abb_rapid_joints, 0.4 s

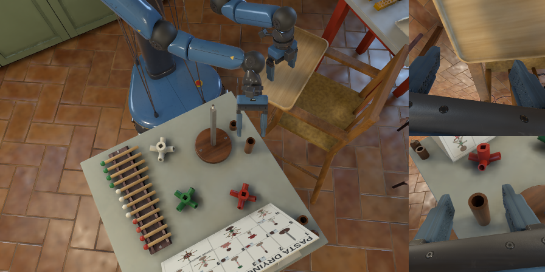R joints -38 38 61 -56 -76 -109, 696 42 914, 75 -44 -50, -50 -87 0, 66. L joints 12 9 113 4 -108 -4, 513 297 847, 26 -1 -97, -12 99 -4, 94. Torso joints 613. Base. Camera 980 -258 1859, -34 16 -93, 48 88 -3
T_ROB_R: MoveAbsJ [-38.4,38.0,60.7,-56.2,-76.2,-108.8], vmax, fine, tool0;
T_ROB_R: g_MoveTo 66.0;
T_ROB_L: MoveAbsJ [12.4,9.4,112.8,3.8,-107.5,-3.8], vmax, fine, tool0;
T_ROB_L: g_MoveTo 94.0;
Set_torso [612.8];
Set_base [0.0,0.0,0.0];

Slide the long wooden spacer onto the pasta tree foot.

T_ROB_R: MoveAbsJ [-37.2,39.6,51.9,-57.7,-71.2,-103.1], vmax, fine, tool0;
T_ROB_R: g_MoveTo 48.0;
